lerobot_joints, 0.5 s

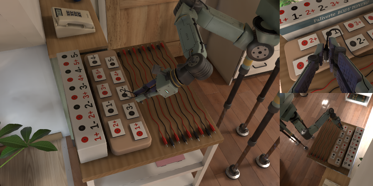R joints 33 111 -83 109 64 -95 -82, 813 125 154, 70 -26 -66, -38 -93 -3, 10. Torso joints 618. Base. Camera 1041 749 920, -23 -62 -75, -95 30 4
{"j1.pos": 33.1, "j2.pos": 110.8, "j3.pos": -83.4, "j4.pos": 108.7, "j5.pos": 63.5, "j6.pos": -94.9, "j7.pos": -82.1, "grip.pos": 8, "t1.pos": 617.6, "forward.pos": 0.0, "left.pos": 0.0, "turn_left.pos": 0.0}

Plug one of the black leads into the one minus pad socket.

{"j1.pos": 45.7, "j2.pos": 103.0, "j3.pos": -94.1, "j4.pos": 118.2, "j5.pos": 23.2, "j6.pos": -73.8, "j7.pos": -83.4, "grip.pos": 0, "t1.pos": 616.9, "forward.pos": 0.0, "left.pos": 0.0, "turn_left.pos": 0.0}
